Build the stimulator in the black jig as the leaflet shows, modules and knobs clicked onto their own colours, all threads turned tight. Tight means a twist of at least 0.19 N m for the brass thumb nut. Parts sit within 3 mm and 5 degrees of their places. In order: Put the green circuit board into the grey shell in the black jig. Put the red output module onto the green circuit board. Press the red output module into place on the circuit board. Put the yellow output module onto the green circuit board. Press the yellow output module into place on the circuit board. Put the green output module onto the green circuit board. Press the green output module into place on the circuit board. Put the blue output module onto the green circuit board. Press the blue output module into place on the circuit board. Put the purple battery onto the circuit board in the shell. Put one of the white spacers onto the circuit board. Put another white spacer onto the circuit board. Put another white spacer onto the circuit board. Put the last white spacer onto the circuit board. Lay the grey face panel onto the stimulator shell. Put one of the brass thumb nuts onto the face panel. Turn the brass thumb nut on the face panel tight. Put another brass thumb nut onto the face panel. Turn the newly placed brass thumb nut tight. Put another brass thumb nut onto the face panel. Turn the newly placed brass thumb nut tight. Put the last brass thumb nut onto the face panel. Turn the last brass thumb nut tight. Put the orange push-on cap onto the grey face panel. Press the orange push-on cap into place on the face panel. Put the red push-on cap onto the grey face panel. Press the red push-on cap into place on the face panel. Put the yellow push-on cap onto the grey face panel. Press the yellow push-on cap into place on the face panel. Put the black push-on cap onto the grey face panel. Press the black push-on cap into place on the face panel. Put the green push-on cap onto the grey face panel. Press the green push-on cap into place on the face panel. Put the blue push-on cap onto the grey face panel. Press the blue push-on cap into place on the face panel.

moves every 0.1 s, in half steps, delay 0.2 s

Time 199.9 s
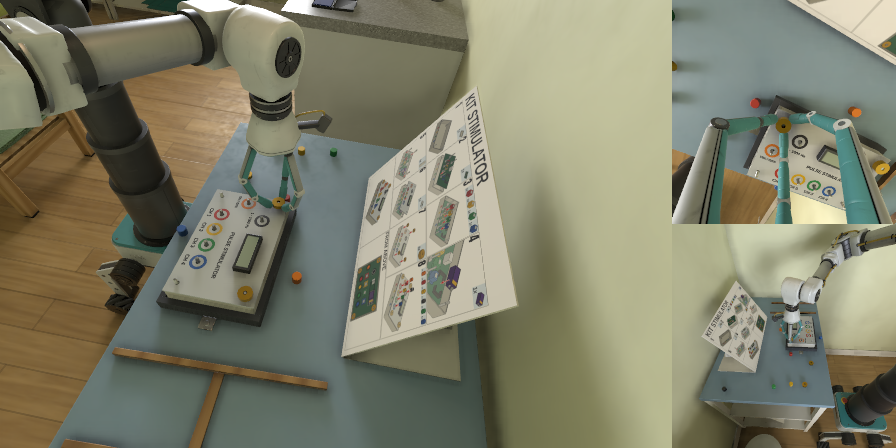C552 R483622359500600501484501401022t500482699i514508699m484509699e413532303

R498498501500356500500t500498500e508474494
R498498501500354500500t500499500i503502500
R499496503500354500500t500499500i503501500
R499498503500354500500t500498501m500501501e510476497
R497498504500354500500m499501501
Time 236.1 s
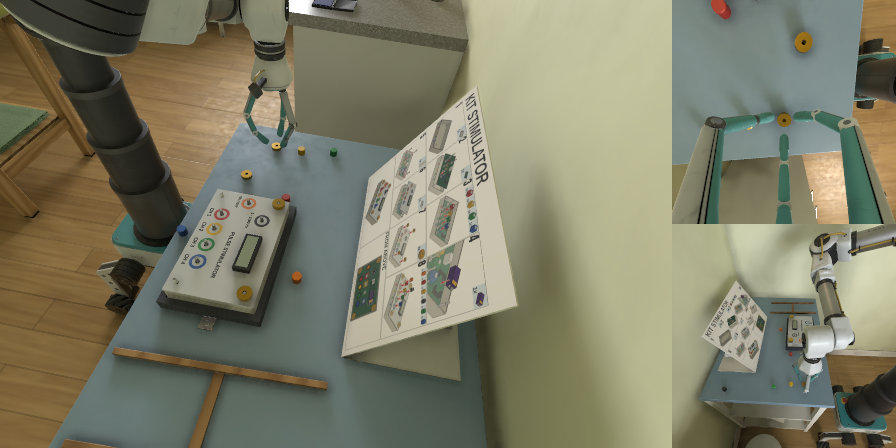C552 R475630417500600500420500560035t500476700i520512699m479512699e449524336

R498528501t500505500i496498500m504498500
R498518501
Rt500505500i496498500m504498500
Rt500505500i496498500m504498500
Ri496498500m504498500
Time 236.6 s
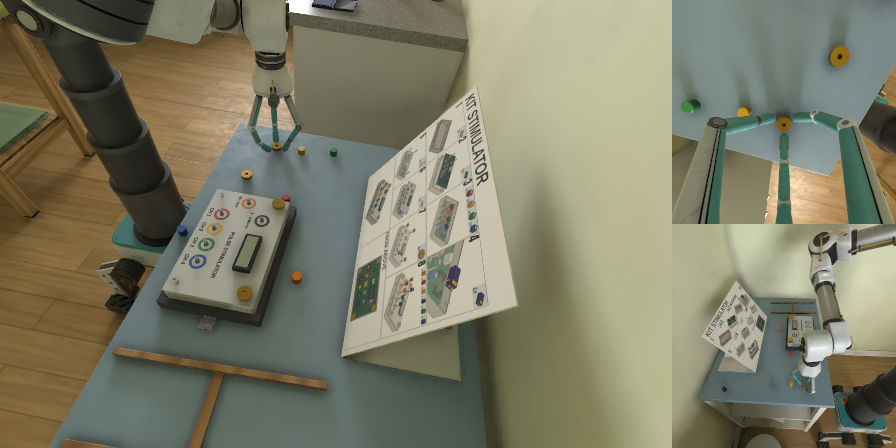C552 R475635417500600500407499536027t500481699i517510699m482511699e449525338

Rt500501500i499500500m500499500
Rt500506498i492496497m507495497
Rt500512495i485491494m515491494
Rt500516494i480488492m521488492
hold
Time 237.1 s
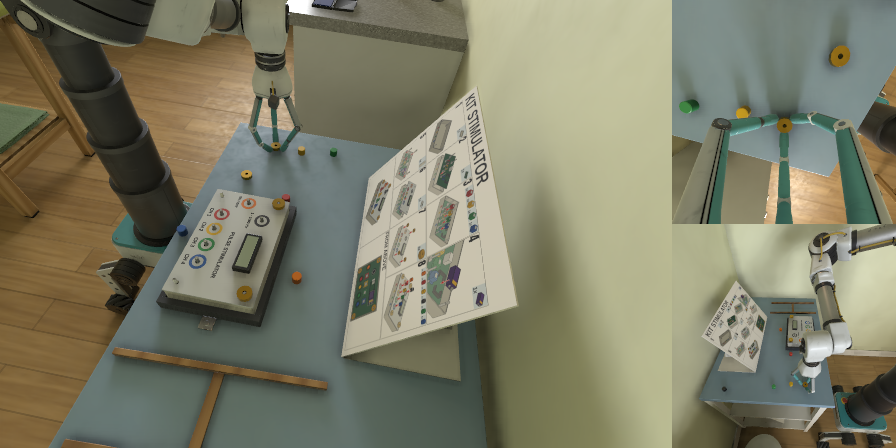C552 R475635417500600500407500536020t500484699i514508699m485509699e449525338

hold
Ri481490492
hold
Ri480491492
hold
hold
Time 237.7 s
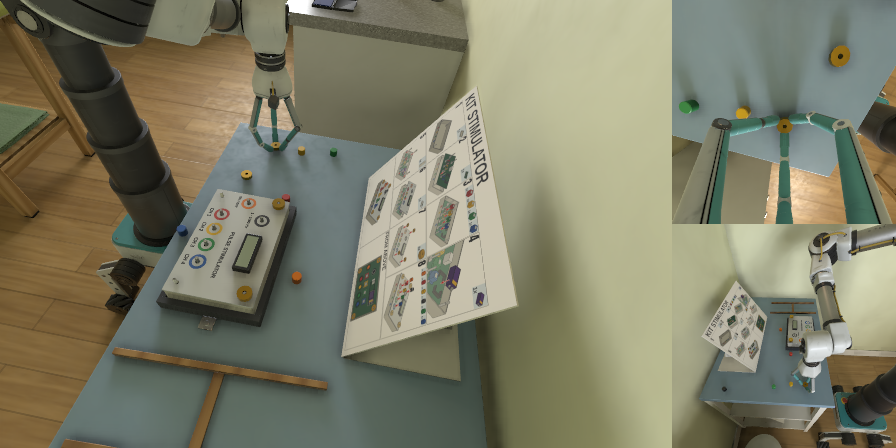C552 R475635417500600500407500536018t500486698i513507699m486509699e449525338

R498476501499490498500
R496452497499478498500m520487491
R489420474500458500500
R478406446500438500500e485414438
R464416410500420500500e465406412
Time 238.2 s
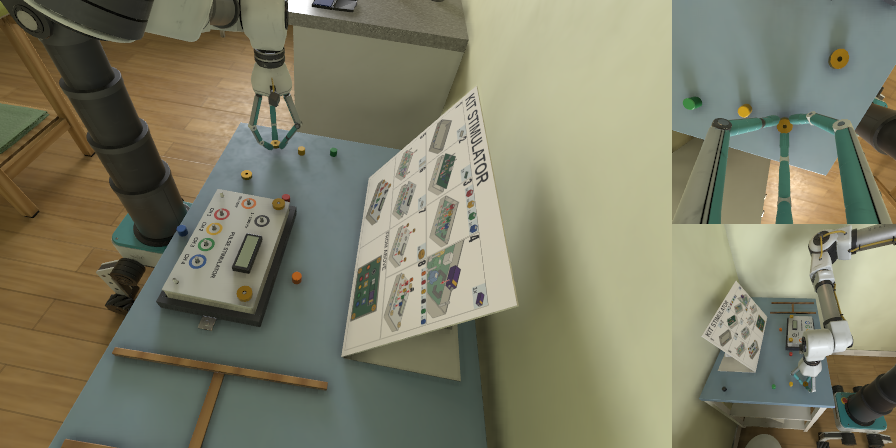C552 R475631417500600500404500529018t500486698i513507699m485509699e450521336

R451438386500406500500
R444464369498398501500
R442482364498394501500
R441492362498398501500e389476389
R442498365500404500500t500513496i480492492e382482397
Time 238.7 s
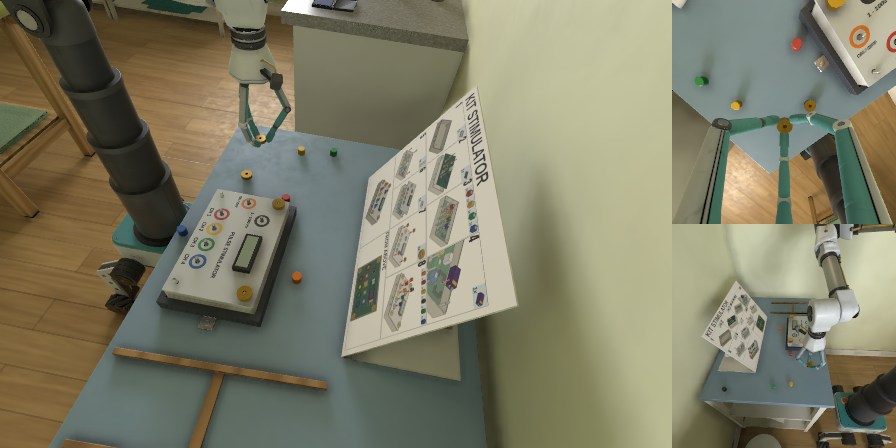C552 R467618396501600500405501470018t500486698i513507699m485509699e439504316

R446500377501418502500e385486411
R456502395500434500500
R468504422498452501500
R476508447498468501500
R487506471
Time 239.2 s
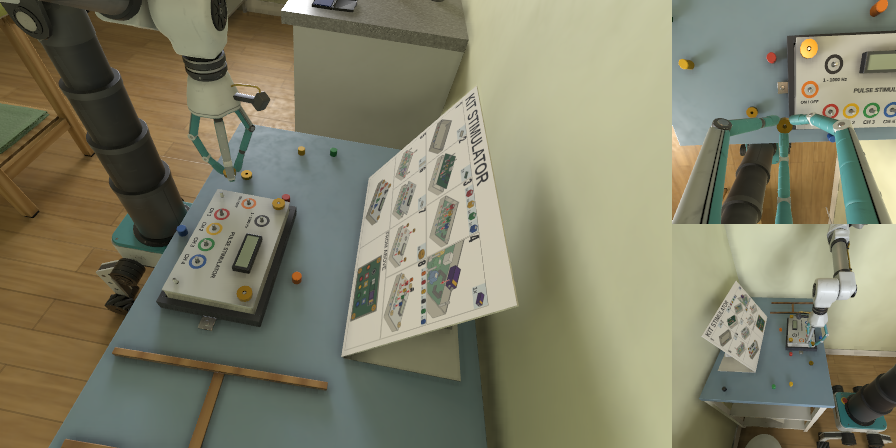C552 R456618370500600501439501421018t500486698i513508699m485509699e417501298

R493502488498492501500
Rm521489492
hold
hold
R500500504
